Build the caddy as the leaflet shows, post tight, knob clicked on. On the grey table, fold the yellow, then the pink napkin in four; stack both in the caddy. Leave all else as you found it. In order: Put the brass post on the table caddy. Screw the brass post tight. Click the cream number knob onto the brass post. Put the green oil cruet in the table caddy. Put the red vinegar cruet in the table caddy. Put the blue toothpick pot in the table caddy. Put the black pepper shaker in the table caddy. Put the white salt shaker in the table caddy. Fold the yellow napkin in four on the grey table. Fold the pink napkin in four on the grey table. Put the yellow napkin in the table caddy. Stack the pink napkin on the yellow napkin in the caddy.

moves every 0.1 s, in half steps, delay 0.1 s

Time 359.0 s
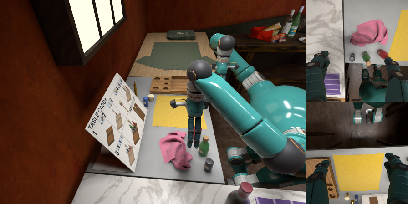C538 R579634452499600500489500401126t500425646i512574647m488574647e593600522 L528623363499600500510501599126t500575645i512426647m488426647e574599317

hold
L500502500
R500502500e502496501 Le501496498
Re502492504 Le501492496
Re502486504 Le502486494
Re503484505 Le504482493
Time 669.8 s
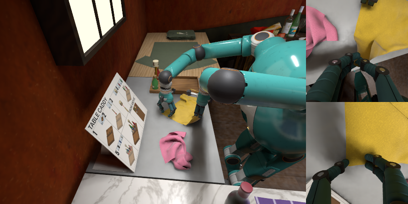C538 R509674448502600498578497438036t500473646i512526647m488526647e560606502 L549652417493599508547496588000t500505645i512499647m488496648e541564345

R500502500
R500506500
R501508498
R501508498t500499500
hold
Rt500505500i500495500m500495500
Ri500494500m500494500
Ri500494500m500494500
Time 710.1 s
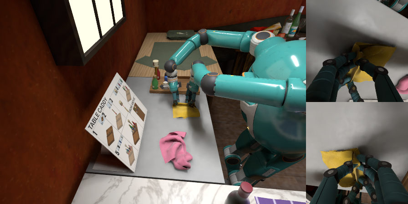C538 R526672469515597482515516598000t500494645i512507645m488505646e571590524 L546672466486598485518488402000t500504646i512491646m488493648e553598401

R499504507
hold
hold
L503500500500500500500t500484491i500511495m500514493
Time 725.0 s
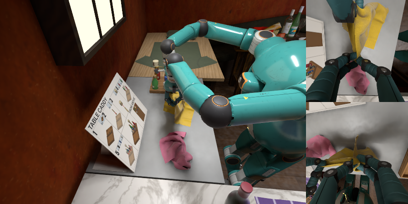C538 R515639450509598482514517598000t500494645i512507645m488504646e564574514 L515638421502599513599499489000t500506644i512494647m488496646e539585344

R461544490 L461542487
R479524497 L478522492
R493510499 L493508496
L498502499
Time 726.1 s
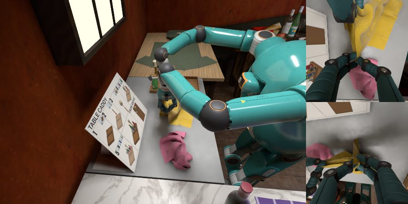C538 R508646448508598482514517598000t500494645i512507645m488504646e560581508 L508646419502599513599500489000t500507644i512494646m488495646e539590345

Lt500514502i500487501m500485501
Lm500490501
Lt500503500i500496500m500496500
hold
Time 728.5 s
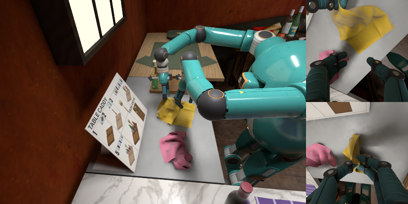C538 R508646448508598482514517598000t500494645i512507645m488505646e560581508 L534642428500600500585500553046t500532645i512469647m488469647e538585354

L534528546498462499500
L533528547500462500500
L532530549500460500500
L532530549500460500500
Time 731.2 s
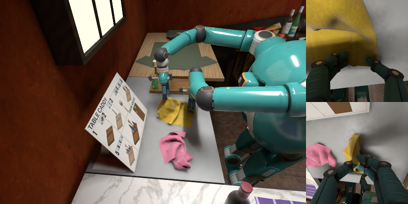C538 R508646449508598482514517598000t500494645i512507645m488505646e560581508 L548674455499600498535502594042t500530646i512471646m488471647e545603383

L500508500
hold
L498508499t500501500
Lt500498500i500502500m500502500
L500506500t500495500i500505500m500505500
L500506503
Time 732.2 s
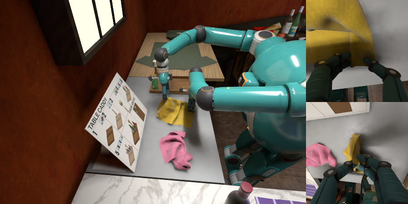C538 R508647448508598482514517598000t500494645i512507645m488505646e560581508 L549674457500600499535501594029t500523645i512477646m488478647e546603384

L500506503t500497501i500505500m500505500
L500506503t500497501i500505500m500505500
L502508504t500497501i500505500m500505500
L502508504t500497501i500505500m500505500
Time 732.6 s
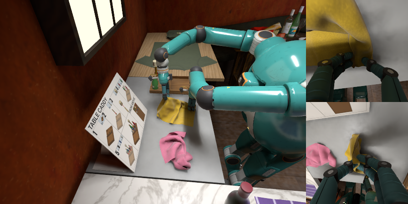C538 R508646448508598482514517598000t500494645i512507645m488505646e560581508 L549674458499600498535502594018t500518645i512483646m488483647e546603386

L502506504t500497501i500505500m500505500
L502508504t500497501i500505500m500505500
L502508504t500497501i500505500m500505500
L500508503t500497501i500505500m500505500
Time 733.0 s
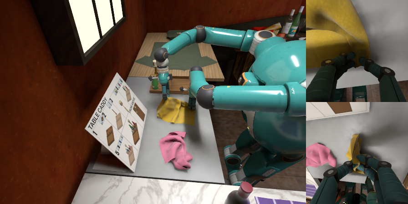C538 R508647448508598482514517598000t500494645i512507645m488505646e560581508 L550674459499600498535502594007t500513645i512489647m488489647e547603387

L500506500t500497501i500506500m500505500
Lt500496501i500506500m500505500
Lt500501500i500507499m500506499
Li500508499m500506499
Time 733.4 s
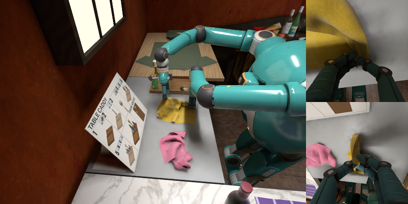C538 R508647448508598482514517598000t500494645i512507645m488505646e560581508 L550674460499600498535502594000t500510646i512492648m488494647e547603388

Lt500494498i500507497m500505498
L500508500t500487495i500509495m500508496
Lt500482492i500512493m500512493
Lm500512494
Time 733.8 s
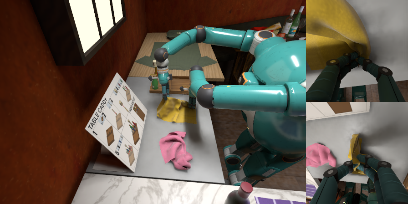C538 R508647448508598482514517598000t500494645i512507645m488505646e560581508 L550674460499600498535502594000t500509645i512495647m488496647e547603388

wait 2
Lt500485493
R497498500 L503500497
R496490499504500498500 L505484491500498500500
R493482496510500498500 L510462485500494500500
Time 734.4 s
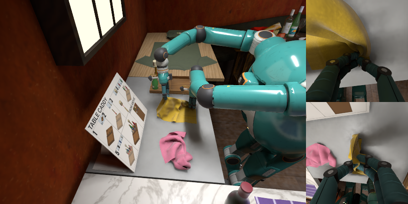C538 R508646449508598482514517598000t500494645i512507645m488505646e560581507 L550674459499600498535502594000t500508645i512496646m488496647e547603388

R488474495514498499500 L514436478501492498500
R487470497517498499500 L518422473501492498500
R484468497515498497500 L519418469501490498500
R484470497513498498500 L519418466500488500500
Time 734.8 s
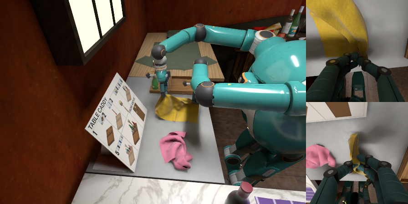C538 R505639448510599494513505599000t500494645i512507645m488505646e557576499 L554657454500600500528500596000t500508645i512496646m488496647e543595381

R485474495508500499500 L517418462500488500500
R485476495506500500500 L517420459498488499500
R485476495 L515424455498488499500
R485480495 L513432458498490499500
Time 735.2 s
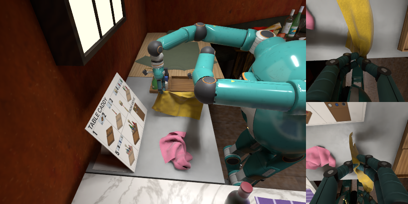C538 R502634447511599498513500599000t500494645i512507645m488505646e556574494 L557642446499600500520500598000t500508645i512496646m488496647e540588375

R489486498 L509446468498492499500
R493490499 L506464478498494499500
L501484490
L501496498
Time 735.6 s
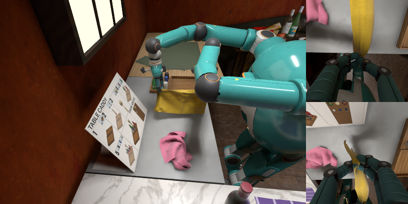C538 R500631447511599498513500599000t500494645i512507645m488505646e555572491 L559631439500600500514500599000t500508645i512496646m488496647e539581369

hold
hold
hold
hold
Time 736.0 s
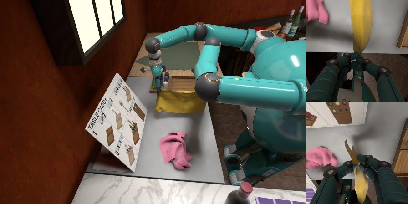C538 R500631447510599498513500599000t500494645i512507645m488505646e555572491 L559631440500600499514501599000t500508645i512496646m488496647e539581369

hold
hold
hold
hold
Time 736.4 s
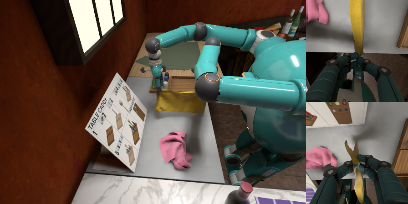C538 R500631447510599498513500599000t500494645i512507645m488505646e555572491 L559631440500600499514501599000t500508645i512496646m488496647e539581369

hold
hold
R498504499 L498504499
R497518497 L497518497
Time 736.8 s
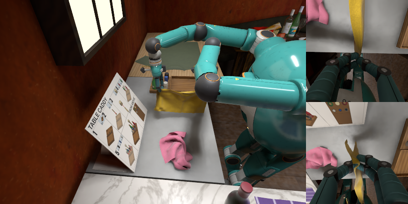C538 R500631447510599498513500599000t500494645i512507645m488505646e555572491 L559631440500600499514501599000t500508645i512496646m488496647e539581369

R495536496 L494534498
R495550503e497520500 L493548505
R497558513499500502500e499522510 L497558516
R500564534496500502500 L501564535497500500500
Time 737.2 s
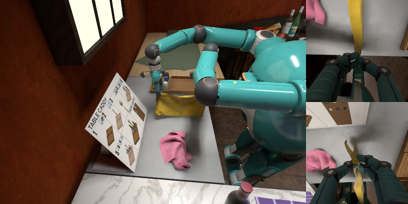C538 R499640447510599498513500599000t500494645i512507645m488505646e554576490 L558640440500600499514501599000t500508645i512496646m488496647e539585369

R504566551494500500500 L505568552494500500500
R506570561494500500500 L507570559493500502500
R506568561493500502500 L507568559495500503500
R506562558493500502500 L507560556496500502500
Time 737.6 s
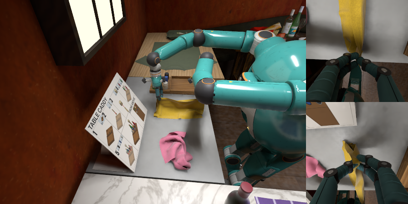C538 R500656460510599494513505599000t500494645i512507645m488505646e557585502 L559656452499600494514506599000t500508645i512496646m488496647e544594384

R507556553494500500500 L507554553496500502500
R505548549494500500500 L506550551496500502500
R503544548 L505544549497500500500
R503538542497500500500e513514522 L504536541
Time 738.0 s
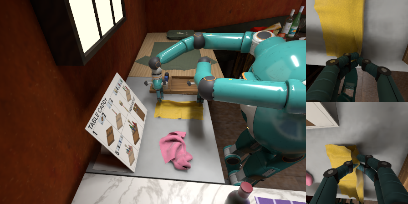C538 R501666469510599490512509599000t500494645i512507645m488505646e560590508 L560666462499600491514509599000t500508645i512496646m488496647e549598393

R504528532497500500500 L504528532499500502500
R503514518 L503516518
R500506506
hold
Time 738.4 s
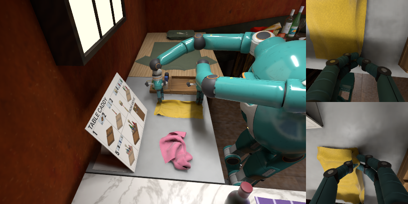C538 R502671475510599489512510599000t500494645i512507645m488505646e562593511 L561671468499599489514511598000t500508645i512496646m488496647e554601401

hold
hold
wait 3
L500500503
hold
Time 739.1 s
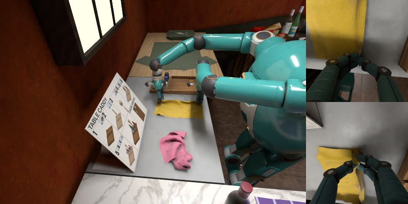C538 R502671475510599489512510599000t500494645i512507645m488505646e562593511 L561671468499599490514510598000t500508645i512496646m488496647e554601401

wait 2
Rt500511494i500495498m500491495 Lt500488494i500509496m500509495
Rt500502498i500501500m500500498 Lt500497497i500499498m500500497
Rt500491500i500508501m500510500 Lt500508500i500489500m500490500
Rt500487501i500510502m500513501 Lt500511501i500486501m500487501
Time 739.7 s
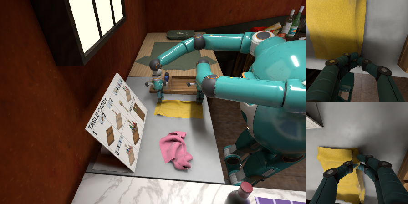C538 R502671475510599489512510599000t500494644i512508645m488506646e562593511 L561671468499599490514510598000t500508644i512495645m488495646e554601402

Rt500487502i500509502m500512501 Lt500512502i500487501m500487501
Rt500493501i500505501m500506501 Lt500506501i500493501m500493501
Rm500502500 Li500498500m500497500
hold
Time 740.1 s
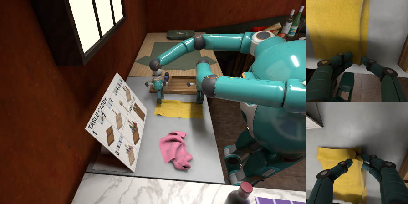C538 R502671475510599489512510599020t500481646i512517647m488518647e562593511 L561671468499599490514510598020t500519646i512482647m488482647e554601401

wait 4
R500496500 L500496500
R502490501 L500490500
R500474503 L500476500500498500500
R499454504 L500454503
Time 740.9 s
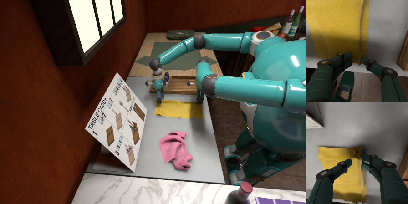C538 R502669475510599489512510599020t500480646i512518647m488518647e562592512 L561668468499599490514510599021t500519646i512482646m488482647e554599401

R500448500500492503500t500492500i500508500m500508500 L498448499500490500500t500508500i500492500m500492500
R499460492502480504500 L498462490502478501500
R497476485503472505500t500494500 L497478479503470500500m500494500
R497484479503468505500 L494484476504466501500
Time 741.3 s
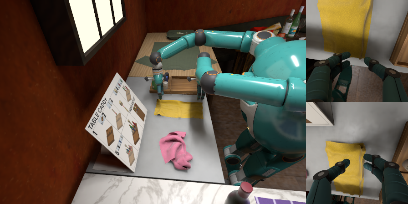C538 R502660475508599491503509600033t500474646i512524647m488524647e563588513 L561660467499600491503509600034t500526646i512476647m488475647e552595400

R499488480503466505500 L493486475504462501500
R499488480503466505500e494486489 L495488475504462501500
R497488479502466507500e495486488 L495488475504464501500
R497488479502466507500e496490489 L494490473503464500500e486506467
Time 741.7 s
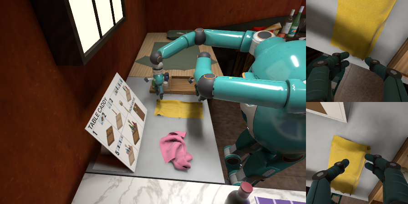C538 R501658470506600495477506597036t500473646i512526647m488526647e561585511 L559658462500600495475505597036t500527646i512474647m488474647e548595393

R499488480503466505500 L493488475503462500500e488506468
R499492480503466505500 L495492475504462501500e486506467
R497488479502468507500 L494488476503464503500e487502470
R497492479503468505500 L494492476502464501500e490502472
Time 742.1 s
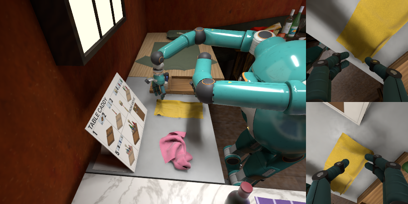C538 R500655466502600498453503588036t500473646i512526647m488526647e560583508 L558655456500600498449501586036t500527646i512474647m488474647e545596385

R499498480502466504500 L494498476503462500500
R497498479500464503500 L494500476502462501500
R497506479500466500500 L496506478500462500500
R496508480500466500500 L494508479500462500500
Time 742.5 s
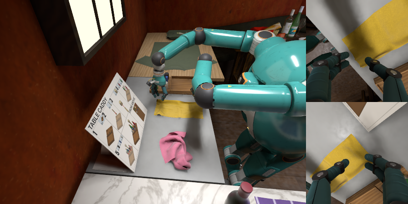C538 R500655461500600500432500573036t500473646i512526647m488526647e559583506 L557655451500600500427500568036t500527646i512474647m488474647e542596379

R496508478499464502500 L494508479500464500500
R496508478499466502500 L494508479498464499500
R497508479500466500500 L496508478498462499500
R496508480500466500500 L496508478500462500500
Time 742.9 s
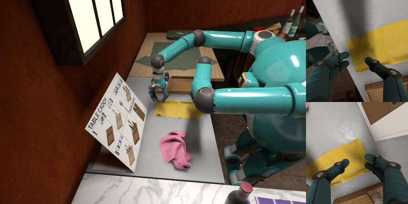C538 R499656457500600499415500553036t500473646i512526647m488526647e558585503 L556656447500600500411500545036t500527646i512474647m488474647e541598374

R497510479500466500500e493500481 L496508478500464500500
R497510479500466500500 L494508479500464500500
R497506482499470502500 L494506482497468500500
R498504487499478502500 L496504486497478500500
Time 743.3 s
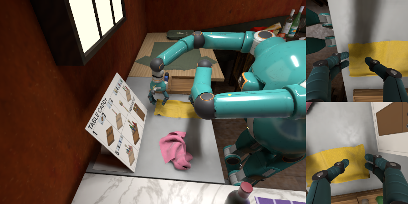C538 R498658452500600500404500530036t500473646i512526647m488526647e556586498 L554658442500600500402500519036t500527646i512474647m488474647e541601369

R498502493500486500500 L498504493500486500500
L500502497
hold
R500500500
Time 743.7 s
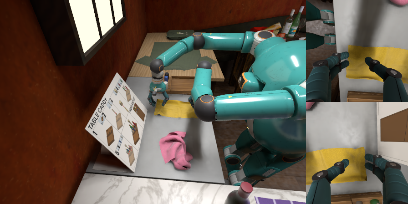C538 R498659451500600500402500521036t500473646i512526647m488526647e556587497 L554659440500600500401500510036t500527646i512474647m488474647e541601368

hold
R500510500t500501500i500499500m500499500 L500508500t500499500i500501500m500501500
R500526497500500503500 L500524497498500499500
R500542497500498503500 L503542497500500497500
R500554497 L503554497500500497500
